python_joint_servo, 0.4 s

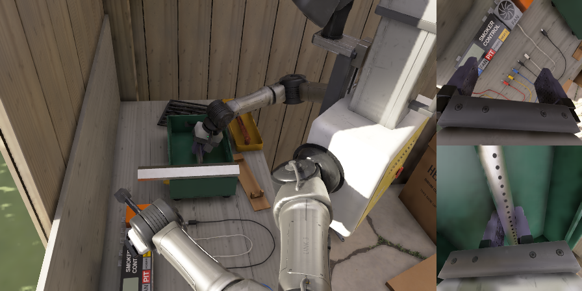R joints 66 16 -84 97 -124 71 -59, 510 56 71, 25 30 -92, 59 71 39, 21. L joints 64 129 -74 137 -70 50 -6, 240 483 249, 40 -23 -89, -20 -97 16, 94. Torso joints 324. Base. Camera -161 768 965, 47 -58 -66, -74 -67 6
right.servo_j([1.152, 0.288, -1.472, 1.694, -2.172, 1.243, -1.035])
right.gripper.move(0.021)
left.servo_j([1.116, 2.247, -1.292, 2.393, -1.230, 0.867, -0.098])
left.gripper.move(0.094)
torso.move(0.324)
base.move(0.000, 0.000, 0.000)

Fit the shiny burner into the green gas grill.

right.servo_j([1.140, 0.287, -1.480, 1.683, -2.183, 1.228, -1.038])
right.gripper.move(0.000)
